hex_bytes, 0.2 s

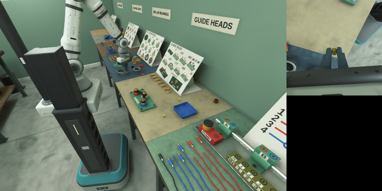R -168 504 1020, -1 100 0, -68 0 -73, 13. Base. Camera 637, -4 59 80, 100 6 0

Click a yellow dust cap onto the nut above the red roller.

A418CA8028067FF7D0F15800800800
